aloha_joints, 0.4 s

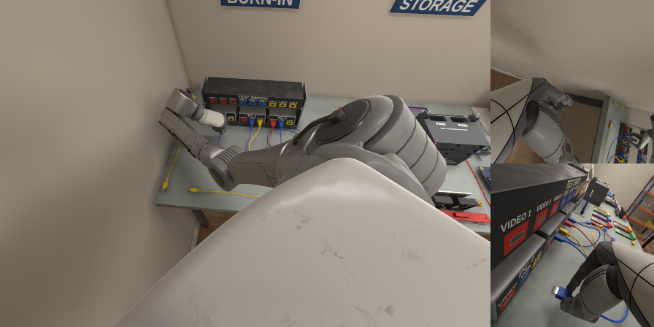R joints 36 1 15 54 -37 -111 139, 590 -410 56, 9 -17 -98, -81 -58 3, 4, tips 16 36 134, 17 63 136, 7 49 67, -11 47 60. L joints -34 56 -51 109 27 28 119, 206 228 51, 33 -93 15, -67 -11 74, 104, tips 9 10 133, 25 -112 135, 6 -113 135, -11 -113 131. Torso joints 912. Base. Head -47 59. Camera 100 -48 752, 36 -38 -85, -73 -69 0
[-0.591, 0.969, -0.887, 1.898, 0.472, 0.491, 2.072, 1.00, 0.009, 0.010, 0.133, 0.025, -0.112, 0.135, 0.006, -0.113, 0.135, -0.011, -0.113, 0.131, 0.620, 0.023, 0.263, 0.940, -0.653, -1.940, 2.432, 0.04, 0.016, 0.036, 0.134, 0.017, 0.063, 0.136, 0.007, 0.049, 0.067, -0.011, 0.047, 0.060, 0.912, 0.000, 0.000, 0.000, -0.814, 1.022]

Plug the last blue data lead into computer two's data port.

[-0.591, 0.969, -0.887, 1.897, 0.472, 0.491, 2.072, 1.00, 0.009, 0.010, 0.133, 0.025, -0.112, 0.135, 0.006, -0.113, 0.135, -0.011, -0.113, 0.131, 0.615, 0.026, 0.256, 0.946, -0.654, -1.929, 2.417, 0.00, 0.023, 0.061, 0.125, 0.022, 0.038, 0.125, 0.007, 0.049, 0.068, -0.011, 0.046, 0.060, 0.912, 0.000, 0.000, 0.000, -0.814, 1.022]
